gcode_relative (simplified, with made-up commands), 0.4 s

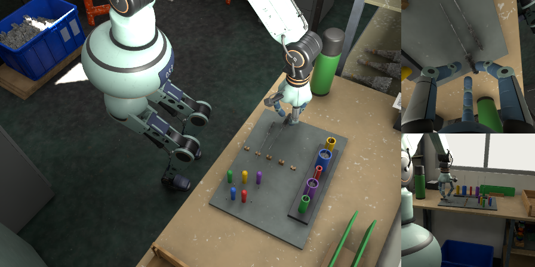R 502 -178 52, 1 0 -100, -27 96 -1, 30, tips 0 -23 147, 21 12 146, -19 11 146. Base. Camera 498 -890 905, -23 55 -80, 96 28 -8

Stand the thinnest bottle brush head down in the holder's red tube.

G91 G1 X-3.6 Y-8.6 Z5.2 A0.0 B0.0 C-0.3 S29.5
